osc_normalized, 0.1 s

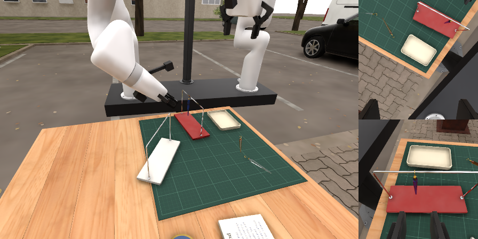R 397 -185 117, -15 74 -66, 98 21 0, 31. L 389 52 338, 0 -2 -100, -80 -59 1, 89. Camera 1006 -273 404, -84 17 -51, 19 98 2

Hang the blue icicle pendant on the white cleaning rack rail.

[-0.013, 0.055, -0.063, 0.000, 0.000, 0.000, 0.31, 0.000, 0.000, 0.000, 0.000, 0.000, 0.000, -1.00]
